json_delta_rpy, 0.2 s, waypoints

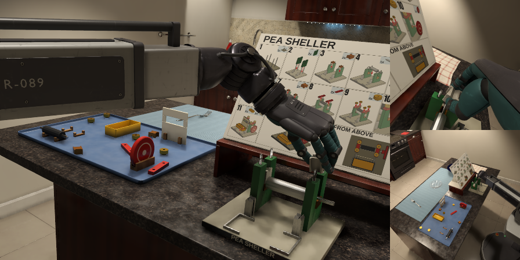R 701 -254 151, 37 -13 -92, 18 -96 20, 17, tips 15 32 121, 20 64 123, 4 64 123, -13 76 119, -27 80 107. Base. Camera 89 -548 381, 67 69 -29, 73 -68 7

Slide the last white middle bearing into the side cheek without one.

{"arm": {"position": {"x": 0.0, "y": 0.6, "z": -0.7}, "rotation": {"roll": -1.4, "pitch": 0.0, "yaw": 0.0}, "grip": 0.02, "thumb": {"thumb_x": 2.8, "thumb_y": 24.5, "thumb_z": -10.8}, "index": {"index_x": -0.3, "index_y": -18.0, "index_z": -5.1}, "middle": {"middle_x": 0.4, "middle_y": -10.6, "middle_z": -4.0}, "ring": {"ring_x": -0.1, "ring_y": 0.2, "ring_z": 0.0}, "little": {"little_x": 0.1, "little_y": 0.0, "little_z": 0.1}}}
